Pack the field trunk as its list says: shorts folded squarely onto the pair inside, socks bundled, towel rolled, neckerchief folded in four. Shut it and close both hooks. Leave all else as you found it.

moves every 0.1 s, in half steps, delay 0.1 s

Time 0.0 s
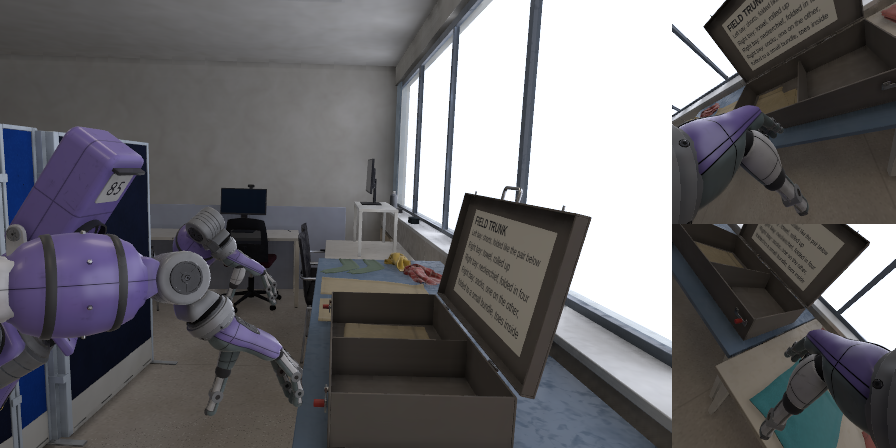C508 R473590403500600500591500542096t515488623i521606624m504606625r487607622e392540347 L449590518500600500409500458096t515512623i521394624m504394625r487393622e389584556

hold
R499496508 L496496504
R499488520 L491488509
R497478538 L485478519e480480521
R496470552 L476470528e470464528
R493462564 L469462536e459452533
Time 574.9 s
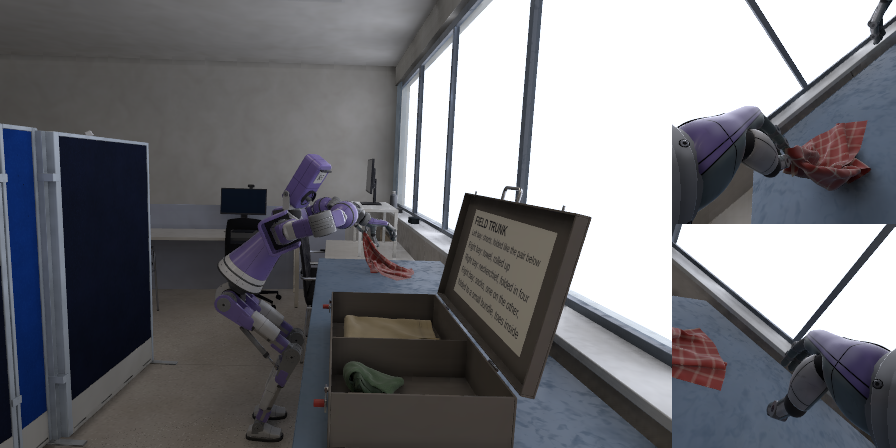C508 R560588759536593509590463524060t515510624i521584626m504585625r488585622e488559680 L541590850536593493409537518000t514455622i521444625m504448624r487449622e455574915

hold
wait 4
R500502502t500501500m500499500r500499500 L498510502500502502500
R500502504500502502500t500506500i500494500m500493500r500493500 L494520506502502504500
R500504506500504502500t500512500i500488500m500488500r500488500 L489534511501502508500
R500506506500504502500t500511500i500488500m500488500r500489500 L487544515503502512500
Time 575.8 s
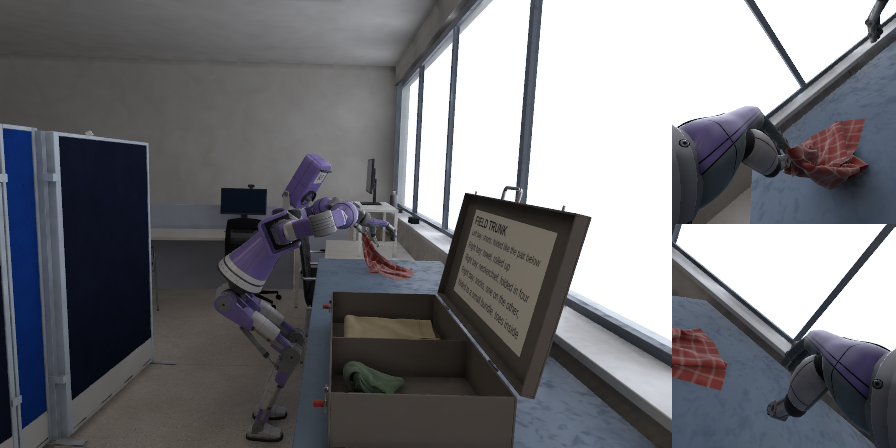C508 R560588760535593509590464523057t515511625i521583626m504583625r488583622e489559681 L540592851535593493408535519000t514455622i521444625m504448624r487449622e454574915

R498508506500506504500t500504500i500498500m500499500r500495500 L483552515503502514500
R497508508500506504500t500499500i500498500m500499500r500498500 L481558517503502514500
R497506510500506504500t500499500i500498500m500499500r500499500 L481560519503502516500
R497508510500506504500t500504499i500495499m500496499 L483558519503502516500
R499508508500506504500t500502500i500498500m500498500 L485560517503504516500
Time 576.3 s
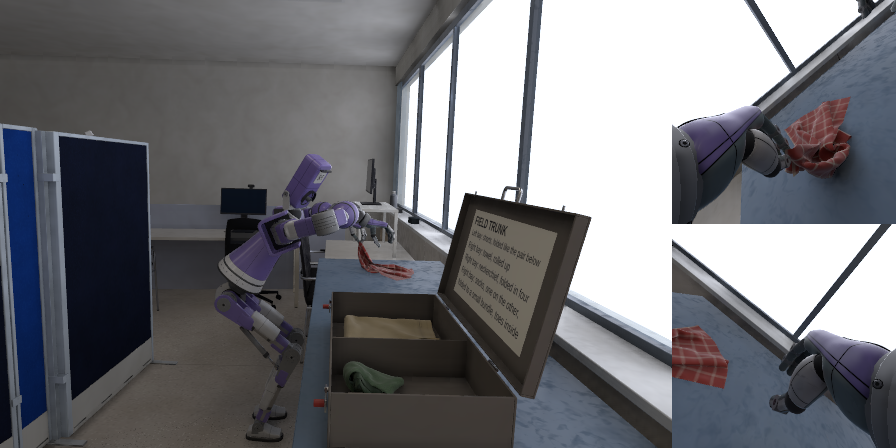C508 R559590762533594507592466519039t515519625i521573626m504574625r488573622e492558683 L535606855523597495405523521000t514455622i521444625m504448624r487449622e448576916

R499508508500506504500t500503500i500498500 L485560517505504516500
R499508508500506504500t501506499i500497500m500499500 L487560517505504516500
R497508510500506504500t500501500i500501500 L489560517505504516500
R497508510500506502500 L489552513503504514500
R499508508500506502500 L491544509503504512500
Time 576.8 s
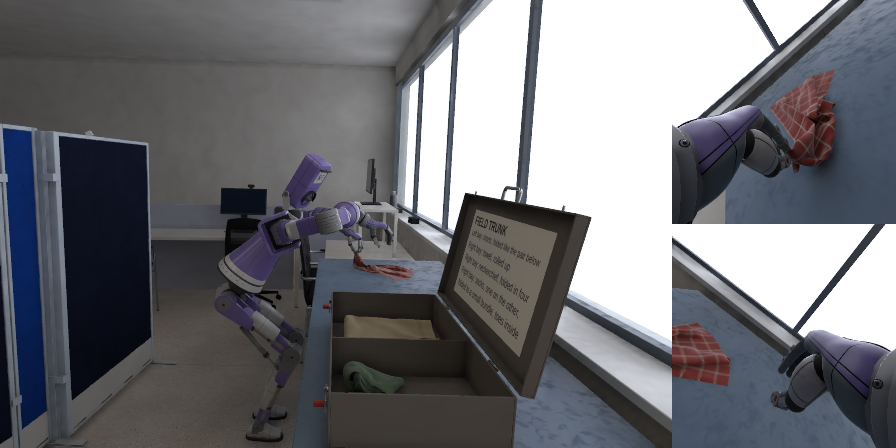C508 R559592764530595505594469514030t515525624i521569625m504571625r488572622e495558686 L531622860508600498404508525000t514456622i521444625m504448624r487449622e446577916

R499508510500506504500 L493534510503504510500
R499508510500506504500 L496524506
R497506510500506504500 L498512504t502495498i500506498m500499500r500498500
R497506508500506504500 L500502502500500502500t501503501i500502499m500496501r500494500
R499506508500506504500 L500494500t501515502i500493500m500490501r500489500
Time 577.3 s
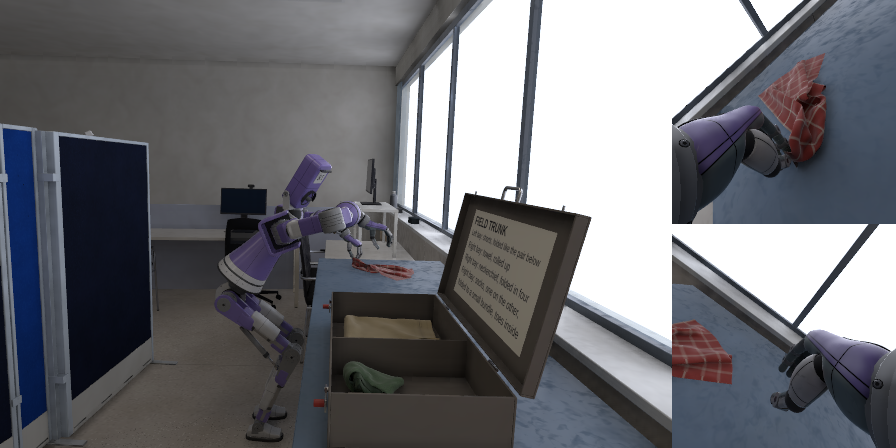C508 R558594766527596504596472508033t515523624i521571625m504571625r488572622e498557690 L529630862501600500404501528000t514456622i521444625m504447624r487449622e447578916

R499508508500506504500 L500488498t500510502i500497500m500495501r500493500
R499508508 L500484500t500513502i500492501m500492501r500491500
R497508510500504502500 L500480500t500504501i500497501m500497501r500497500
R497508510500506504500 L504476500500498498500t500508500i500492500m500492500r500492500
R499508508500506504500 L508472501498496496500t500508500i500492500m500491500r500492500
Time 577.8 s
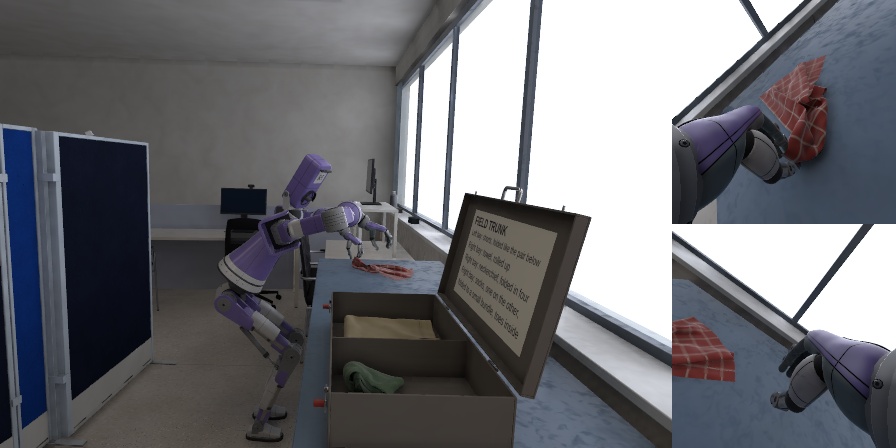C508 R558596769525597502597475504033t515523624i521571625m504571625r488572622e501556693 L529627862500600500404500528018t515470624i521437626m504437625r487436622e447578916

R499508508500506504500 L514462501499494492500
R497508508500506504500 L518452503499492492500m500496500
R497508510500506504500 L526444502499492490500
R499508510500506504500 L534442498497492490500
R499508508500506504500e509492519 L545454493499490492500
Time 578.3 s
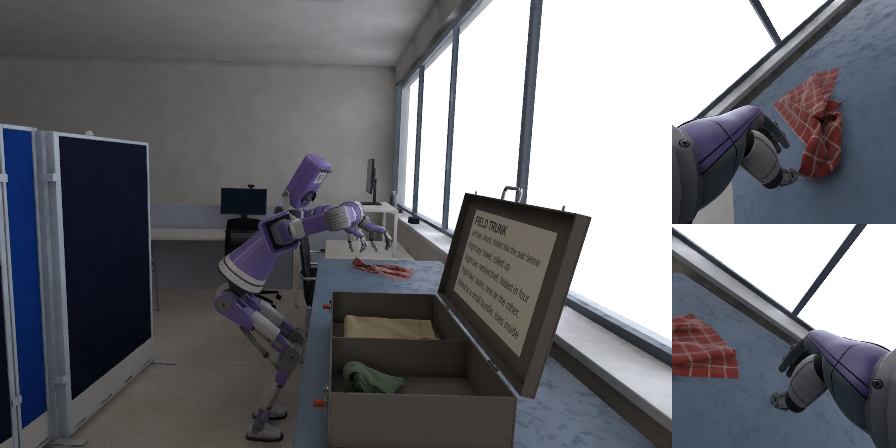C508 R557598771521598501598479498033t515523624i521571625m504571625r488572622e504556697 L533616862507600499403507522033t515477624i521429626m504429625r487428622e449577916

R499508508500506504500e504492506 L555462490498488494500e557490492
R499506510500506502500 L561472486500490496500
R499506510500506504500 L565476487500490496500
R499508508498506504500 L565484487500490498500
R497508508500506504500 L565484487500490498500
